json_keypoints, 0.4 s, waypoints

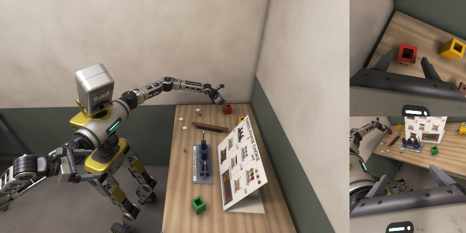R 246 -263 395, 38 72 -58, 83 -54 -13, 110. L 524 704 81, 58 35 -73, 51 -86 0, 75. Base. Camera 779 -536 988, -38 68 -63, 90 43 -8
{"right": {"points": [200.1, -349.7, 464.5, 191.8, -228.3, 402.9, 299.8, -298.7, 386.6]}, "left": {"points": [454.7, 662.4, 168.9, 548.9, 663.4, 80.7, 500.1, 745.1, 80.7]}, "base": [0.0, 0.0, 0.000]}

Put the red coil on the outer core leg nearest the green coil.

{"right": {"points": [199.5, -350.4, 464.4, 191.2, -228.9, 402.8, 299.3, -299.4, 386.5]}, "left": {"points": [456.7, 663.4, 133.4, 548.3, 667.2, 44.6, 503.9, 742.1, 44.6]}, "base": [-0.3, 0.0, 0.000]}
